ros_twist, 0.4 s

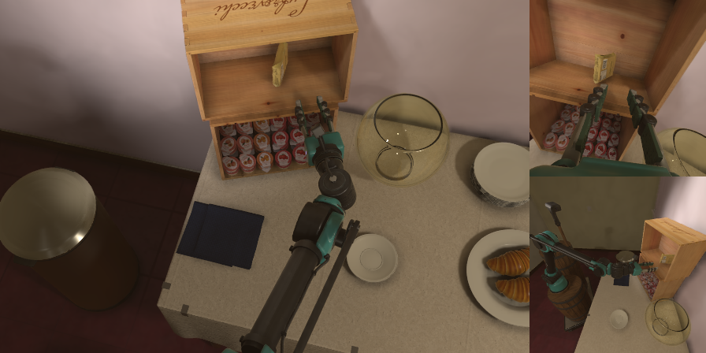R 695 717 1158, 10 98 -18, 99 -10 0, 40. Camera 391 -40 2408, 10 44 -89, 95 -29 -3

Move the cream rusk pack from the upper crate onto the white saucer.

twist: {linear: {x: 0.002, y: 0.116, z: -0.038}, angular: {x: 0.17, y: -0.03, z: -0.02}}
gripper: {position: 0.040}
